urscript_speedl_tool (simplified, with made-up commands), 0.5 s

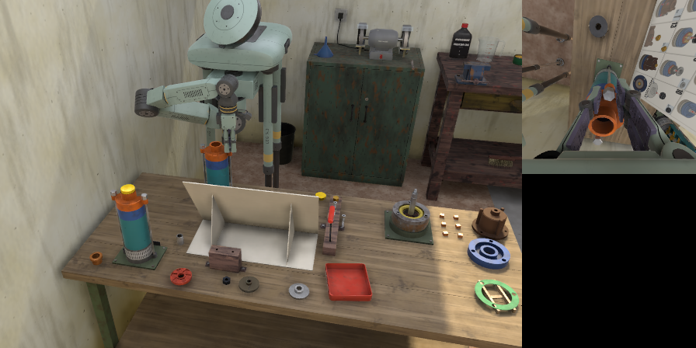R -121 856 1569, 1 100 0, 0 0 -100, 25. Base. Camera 1142, 0 53 85, 100 0 0

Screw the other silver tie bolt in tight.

speedl(in_tool([-0.002, -0.004, 0.001, 0.00, -0.01, -1.96]), a=5)
rq_move(202)
set_base([0.000, 0.000, 0.000])
